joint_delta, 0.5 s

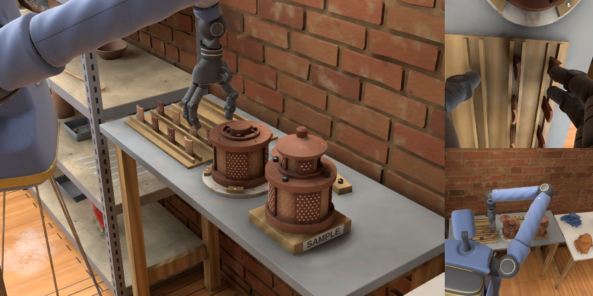R joints 116 18 -112 118 -67 20 -14, 599 19 111, -7 -2 -100, -92 -39 7, 94, tips 0 -65 177, 15 51 178, -15 52 178. Torso joints 606. Base. Camera 332 -1576 826, 16 88 -45, 98 -20 -3

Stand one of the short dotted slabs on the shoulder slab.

R493499497501503488502460t500521500i500477500m500477500 B500500500
